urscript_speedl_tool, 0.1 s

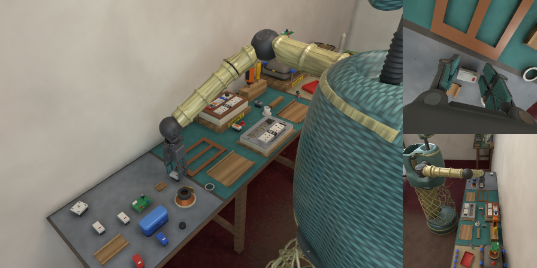R -156 892 914, 0 100 1, 81 0 -59, 53. Camera 933, -3 61 79, 100 6 0

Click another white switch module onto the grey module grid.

speedl(in_tool([-0.001, -0.002, 0.004, 0.00, 0.00, 0.00]), a=5)
rq_move(176)
